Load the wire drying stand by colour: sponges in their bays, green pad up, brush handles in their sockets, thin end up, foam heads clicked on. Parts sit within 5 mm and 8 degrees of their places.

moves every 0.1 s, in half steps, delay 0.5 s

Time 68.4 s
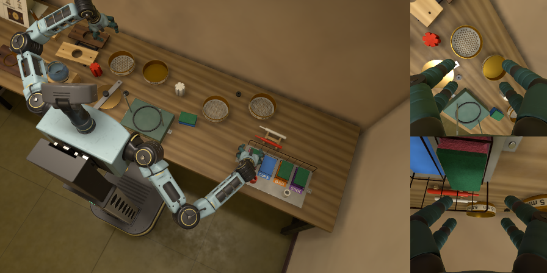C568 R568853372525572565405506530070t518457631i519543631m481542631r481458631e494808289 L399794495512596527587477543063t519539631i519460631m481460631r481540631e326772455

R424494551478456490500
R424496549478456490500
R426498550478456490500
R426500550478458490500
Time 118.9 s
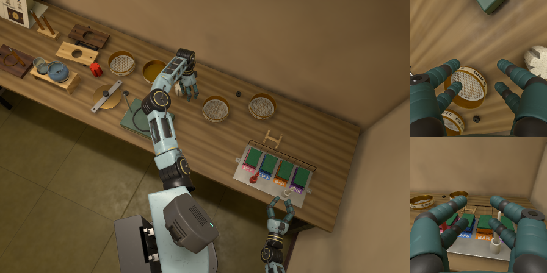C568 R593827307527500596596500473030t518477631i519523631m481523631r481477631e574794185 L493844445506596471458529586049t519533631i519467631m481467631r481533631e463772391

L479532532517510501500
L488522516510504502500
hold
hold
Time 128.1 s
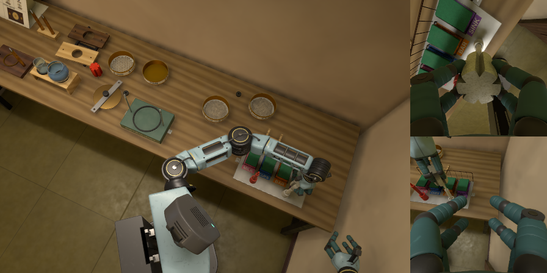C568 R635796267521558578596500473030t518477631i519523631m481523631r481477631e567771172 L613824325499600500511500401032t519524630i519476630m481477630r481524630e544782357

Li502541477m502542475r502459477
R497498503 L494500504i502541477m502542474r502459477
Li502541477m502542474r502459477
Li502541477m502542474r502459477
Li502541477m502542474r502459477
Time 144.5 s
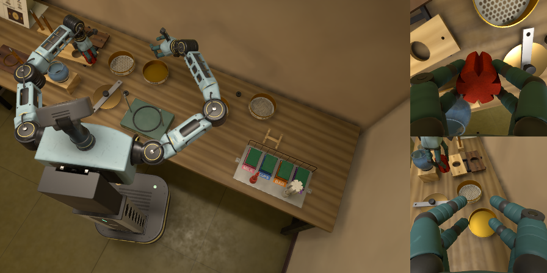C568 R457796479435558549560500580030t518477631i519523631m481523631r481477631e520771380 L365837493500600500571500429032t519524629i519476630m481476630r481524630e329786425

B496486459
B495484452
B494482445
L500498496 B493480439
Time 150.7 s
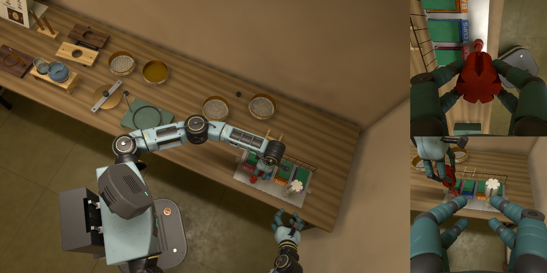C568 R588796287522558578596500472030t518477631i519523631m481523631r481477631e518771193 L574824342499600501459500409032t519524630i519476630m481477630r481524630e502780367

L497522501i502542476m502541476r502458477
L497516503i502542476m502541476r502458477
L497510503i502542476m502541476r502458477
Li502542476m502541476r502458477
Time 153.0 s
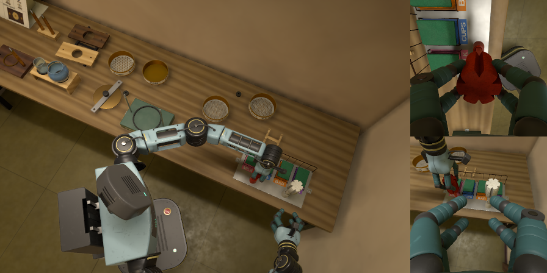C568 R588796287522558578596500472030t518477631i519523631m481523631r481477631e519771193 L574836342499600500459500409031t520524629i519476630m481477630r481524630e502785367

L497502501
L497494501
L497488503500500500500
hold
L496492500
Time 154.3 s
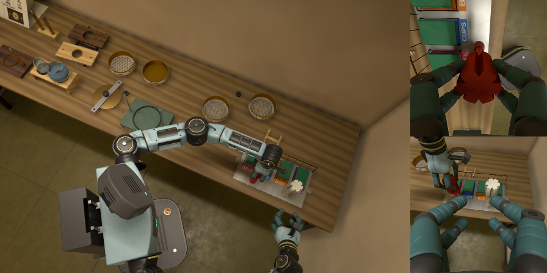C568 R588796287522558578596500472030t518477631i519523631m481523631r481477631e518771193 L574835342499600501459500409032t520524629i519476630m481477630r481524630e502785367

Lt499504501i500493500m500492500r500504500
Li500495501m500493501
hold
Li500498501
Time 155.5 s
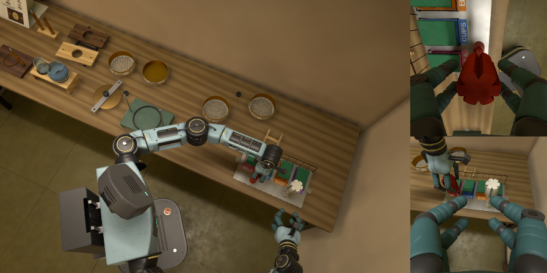C568 R588796287522558578596500472030t518477631i519523631m481523631r481477631e518771193 L574836342499600501459500409052t519533631i519465631m481465631r481533631e502785367

hold
hold
hold
hold
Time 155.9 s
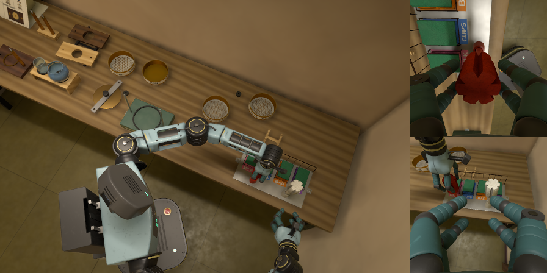C568 R588796287522558578596500472030t518477631i519523631m481523631r481477631e518771193 L574836342499600501459500409050t519533631i519467631m481466631r481533631e502785367

hold
hold
hold
hold
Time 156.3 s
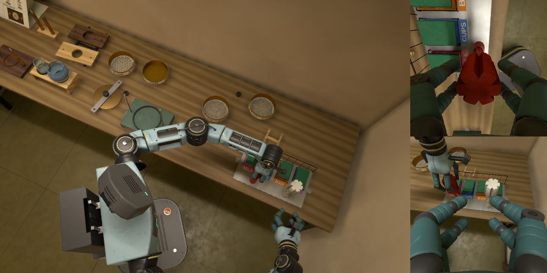C568 R588796287522558578596500472030t518477631i519523631m481523631r481477631e518771193 L574836342499600501459500409050t519533631i519467631m481467631r481533631e502785367

hold
L497482503
L497460503
L496428500
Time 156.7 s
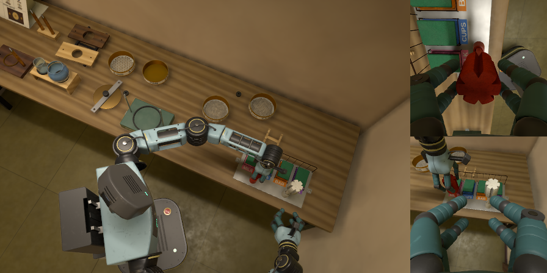C568 R588796287522558578596500472030t518477631i519523631m481523631r481477631e518771193 L574836342499600501459500409050t519533631i519467631m481467631r481533631e502785367

L496404500
L496390500
L496388500
L496406500
L496430500
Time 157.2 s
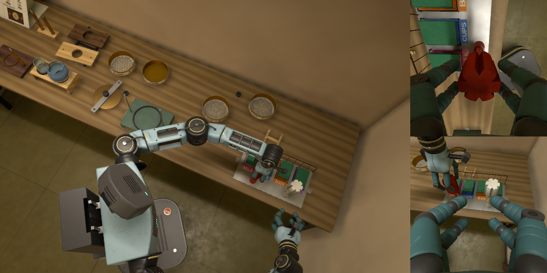C568 R588796287522558578596500472030t518477631i519523631m481523631r481477631e518771193 L574833342499600501459500409050t519533631i519467631m481467631r481533631e502784367

L495458502
hold
hold
hold
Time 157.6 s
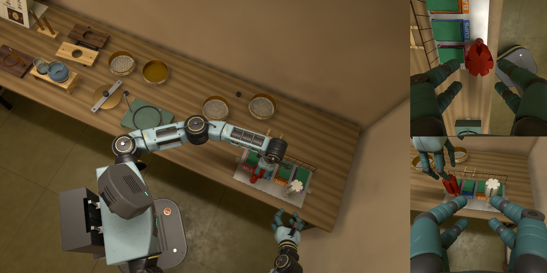C568 R588796287522558578596500472030t518477631i519523631m481523631r481477631e518771193 L574817342499600501459500409050t519533631i519467631m481467631r481533631e503776365

hold
hold
hold
hold
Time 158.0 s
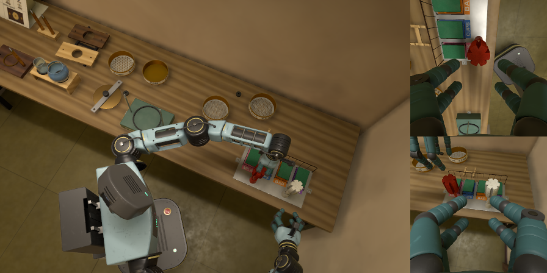C568 R588796287522558578596500472030t518477631i519523631m481523631r481477631e518771193 L574808342499600501459500409050t519533631i519467631m481467631r481533631e503771362

hold
hold
hold
hold
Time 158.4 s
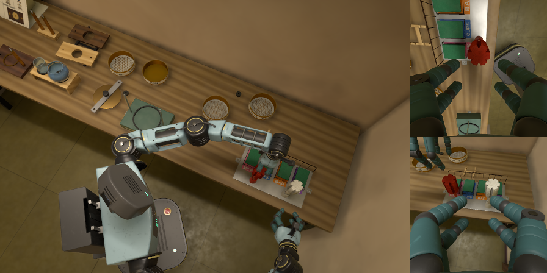C568 R588796287522558578596500472030t518477631i519523631m481523631r481477631e518771193 L574808342499600501459500409050t519533631i519467631m481467631r481533631e503771362

hold
hold
hold
hold
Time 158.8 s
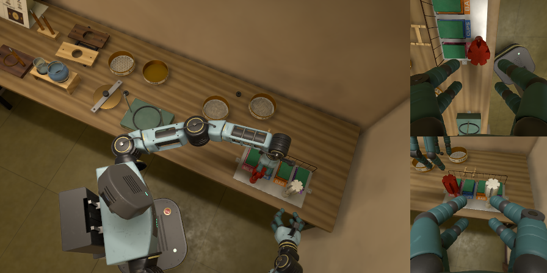C568 R588796287522558578596500472030t518477631i519523631m481523631r481477631e518771193 L574808342499600501459500409050t519533631i519467631m481467631r481533631e503771362

done
